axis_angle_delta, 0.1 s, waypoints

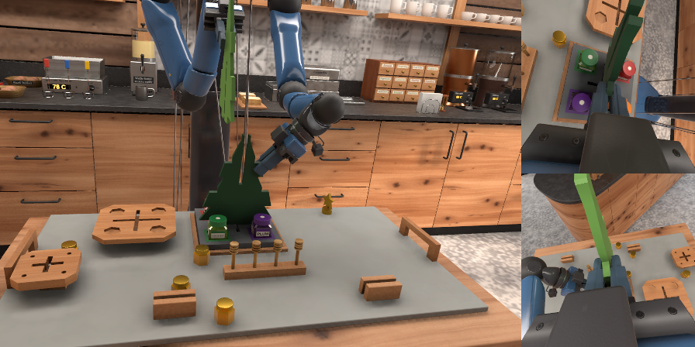R 540 -43 511, 84 0 -54, 0 -100 0, 12. L 586 47 217, -19 -65 -74, -97 0 25, 8. Base. Camera 1496 -185 541, -91 24 -34, 22 97 8

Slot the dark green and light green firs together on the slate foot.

right position: -1.6 2.3 -0.1; rotation: -0.04 -0.97 0.22 0.2; gripper: 0.0
left position: 0.1 0.1 -0.1; rotation: -0.16 -0.93 0.34 0.3; gripper: 0.0
base: 0.0 0.0 0.0
